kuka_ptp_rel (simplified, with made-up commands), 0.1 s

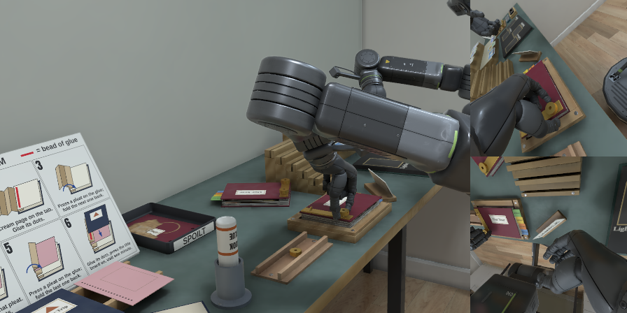R joints 101 62 -81 80 -44 111 -106, 417 -278 182, -69 71 -12, 17 0 -99, 26, tips 16 26 125, 21 67 126, 4 67 125, -12 68 121, -27 69 110. L joints 130 39 -124 121 125 -34 -35, 380 54 58, 1 1 -100, 5 100 1, 20, tips 15 -23 125, 15 -71 125, 6 -43 74, -10 -40 66, -22 -39 59. Torso joints 177. Base. Camera -93 1082 495, 57 -78 -26, -82 -57 -6

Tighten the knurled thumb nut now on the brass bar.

R: PTP_REL {A1 0.00, A2 -0.06, A3 -0.01, A4 -0.07, A5 -0.01, A6 0.01, A7 0.00}
L: PTP_REL {A1 1.95, A2 -0.87, A3 -2.27, A4 1.04, A5 -1.98, A6 2.73, A7 4.86}
L: GRIP(19.4)
